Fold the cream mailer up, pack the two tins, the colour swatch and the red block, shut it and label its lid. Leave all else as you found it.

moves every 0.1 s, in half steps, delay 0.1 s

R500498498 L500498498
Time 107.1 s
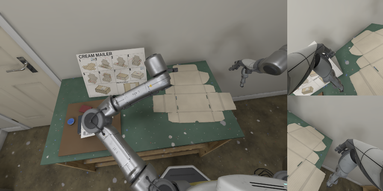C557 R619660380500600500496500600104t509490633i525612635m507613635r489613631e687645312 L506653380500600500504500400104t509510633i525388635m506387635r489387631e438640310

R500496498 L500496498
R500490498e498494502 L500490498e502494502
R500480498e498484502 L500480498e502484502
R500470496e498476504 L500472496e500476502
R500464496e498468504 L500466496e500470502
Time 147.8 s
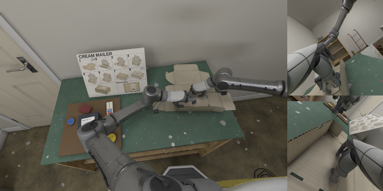C557 R570704376499600506400499500030t514519622i516583624m506547580r489544572e662627324 L549676345563578498422563503030t514481622i516418623m507453580r489457571e437640293

L460488557501500506500
Ri501504502 L457498567499500512500
L461512571500500520500
L465518570501500524500
L465520570501498524500
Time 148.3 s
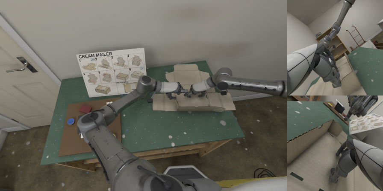C557 R570704376499600506400499500030t514519622i516583623m506547580r489544572e662627324 L539677361554584498416554503030t514481622i516418623m507453580r489457571e438634300

L465522570501498524500
L467524568501500524500
Rt500500501 L471532568503500524500
L477542563502500522500
L486552556502500522500
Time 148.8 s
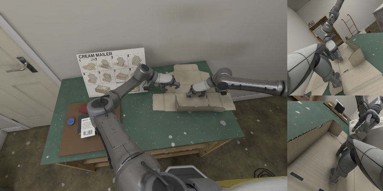C557 R570704376499600506400499500030t514519622i516583623m506547580r489544572e662627324 L530685380535594499406535503030t514481622i516418623m507453580r489457571e447626312

Rt500500502 L493562547502500520500
L500572534502498514500
L506574521501498510500
Ri501503503 L513548509
L518516502
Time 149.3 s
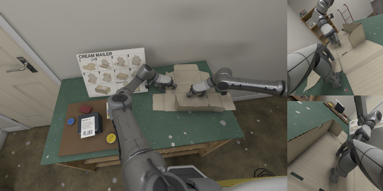C557 R571704376499600506400499500030t515519622i516583623m506547580r489544572e662627324 L528703390523597499403523503030t514481622i516418623m507453580r489457571e464631320

Rt500500502 L520502498
L520502498
Ri501502503 L516504498
Lt501495500
Lt501493501
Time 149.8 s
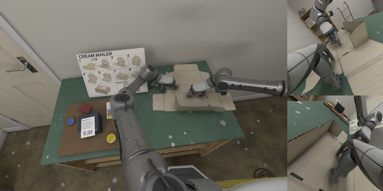C557 R570704376499600506400499500030t514518622i516583624m506547580r489544572e662627324 L531703391522598500402522502035t514487622i516418623m507453580r489457571e467631321

Lt501492501
L508504497t502491501
Rt500501501 L508502497t502490500
Ri500503502 L508500495t502489500
L508496495t502488500
Rt500502501 L508494497t502487499
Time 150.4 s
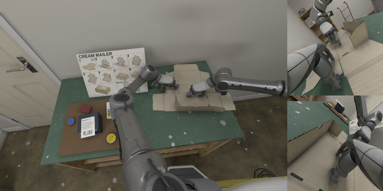C557 R570704376499600506400499500030t514518622i516582624m506547580r489544572e662627324 L531703391522598500402522502035t514486623i516418623m507453580r489457571e466631321

L510488497
L512482497t503486498
L514478496t503485498
L516478496t503484497
L520476496
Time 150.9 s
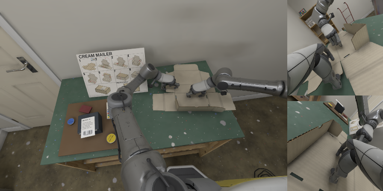C557 R570704376499600506400499500030t514518622i516583623m506547580r489544572e662627324 L532699391522598500402522502034t514485623i516418623m507453580r489457571e464628321

L522474496t503483497
Rt500503502 L526474495
L530478495
L523490493t502487498
hold
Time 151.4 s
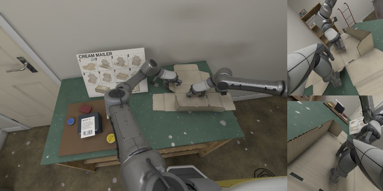C557 R570704376499600506400499500030t514519622i516583623m506547580r489544572e662627324 L535691391522598500402522503025t515476620i516418623m507453580r489457571e463624323

Lt501494500
Lt500498502
Lt500502502
L502512496t499504503
Rt500502501 L477518496t499505503
